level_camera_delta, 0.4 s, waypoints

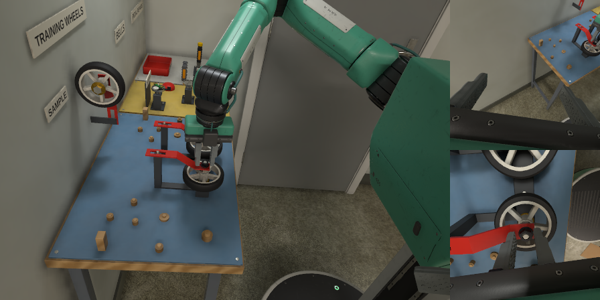R 9 483 581, -1 100 -1, 99 1 15, 26. L 171 205 82, -72 59 37, 56 18 81, 110. Base. Camera 1413, 8 61 79, 99 -13 0

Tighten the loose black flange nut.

R501500500501452501500 L500500500500500500500 B500500500
